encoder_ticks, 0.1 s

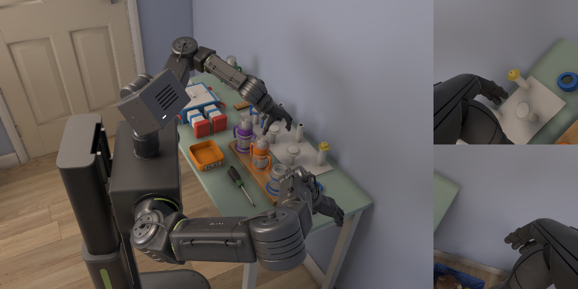R joints 125 30 -126 116 69 -58 93, 520 -85 203, 0 0 -100, 100 0 0, 80, tips 13 -7 104, 18 86 105, 3 86 105, -11 86 102, -24 85 87. L joints 132 72 -128 129 66 -71 73, 470 294 221, 0 0 -100, -97 -23 0, 78, tips 13 6 105, 20 -84 105, 5 -84 106, -9 -34 55, -18 -34 49. Torso joints 646. Base. Camera 150 -780 1147, 8 74 -67, 100 -10 0
3466,2385,616,3364,2838,1385,3105,80,13,-7,104,18,86,105,3,86,105,-11,86,102,-24,85,87,3554,2868,588,3511,2795,1246,2877,78,13,6,105,20,-84,105,5,-84,106,-9,-34,55,-18,-34,49,646,0,0,2048

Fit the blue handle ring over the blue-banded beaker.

3465,2384,615,3364,2837,1385,3106,81,13,-8,104,18,86,105,3,86,105,-11,86,102,-24,85,88,3546,3003,604,3456,2789,1250,2711,78,13,6,105,20,-84,105,5,-85,106,-9,-34,55,-18,-34,49,647,0,0,2048
